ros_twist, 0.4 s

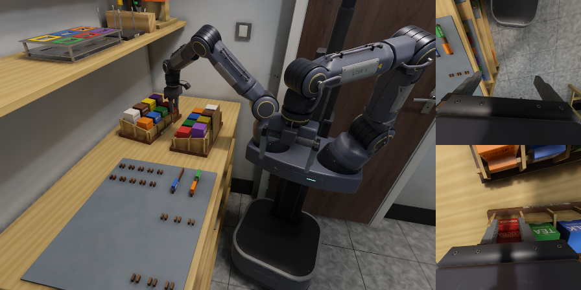R 24 -684 74, 0 -1 -100, 100 8 0, 41. L 445 -33 267, 0 0 -100, 0 100 0, 110. Base. Camera 981 15 655, -75 -34 -57, -44 90 5

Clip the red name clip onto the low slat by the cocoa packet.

right_twist: {linear: {x: 0.000, y: 0.000, z: 0.000}, angular: {x: 0.00, y: 0.00, z: 0.00}}
right_gripper: {position: 0.056}
left_twist: {linear: {x: 0.000, y: 0.000, z: 0.000}, angular: {x: 0.00, y: 0.00, z: 0.00}}
left_gripper: {position: 0.110}
cmd_vel: {linear: {x: 0.000, y: 0.000}, angular: {z: 0.000}}
